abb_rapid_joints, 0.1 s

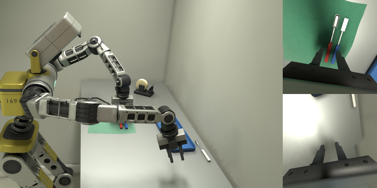R joints 109 43 -121 53 -74 65 -75, 628 -419 91, 34 -6 -94, 93 -15 34, 34. L joints 119 7 -127 88 -56 63 -29, 451 18 44, 0 0 -100, 100 -2 0, 42. Torso joints 367. Base. Camera 248 -1324 795, 20 89 -41, 98 -18 9
T_ROB_R: MoveAbsJ [108.9,43.2,-120.7,52.9,-73.9,65.4,-74.6], vmax, fine, tool0;
T_ROB_R: g_MoveTo 33.8;
T_ROB_L: MoveAbsJ [118.8,7.1,-126.6,87.8,-56.2,62.8,-28.6], vmax, fine, tool0;
T_ROB_L: g_MoveTo 41.8;
Set_torso [367.4];
Set_base [0.0,0.0,0.0];

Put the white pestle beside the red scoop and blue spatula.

T_ROB_R: MoveAbsJ [108.9,43.2,-120.8,53.3,-74.1,65.2,-74.2], vmax, fine, tool0;
T_ROB_L: MoveAbsJ [119.8,11.8,-127.8,86.8,-55.8,65.0,-34.1], vmax, fine, tool0;
T_ROB_L: g_MoveTo 44.7;
Set_base [0.1,0.0,0.0];
